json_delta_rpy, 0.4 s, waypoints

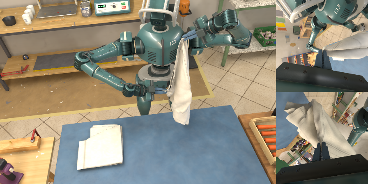R 367 -18 352, -16 94 -31, -84 4 54, 4. L 345 79 679, -40 -71 -58, 41 43 -81, 3. Base. Camera 1270 -158 1289, -70 -1 -72, 6 100 -6

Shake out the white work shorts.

{"right": {"position": {"x": 3.9, "y": -15.1, "z": 17.6}, "rotation": {"roll": -8.3, "pitch": -6.2, "yaw": 0.4}, "grip": 0.05}, "left": {"position": {"x": 5.7, "y": 28.9, "z": -2.2}, "rotation": {"roll": 1.6, "pitch": 1.7, "yaw": 13.7}, "grip": 0.04}, "base": {"forward": -0.2, "left": 0.1, "turn_left": 0.0}}
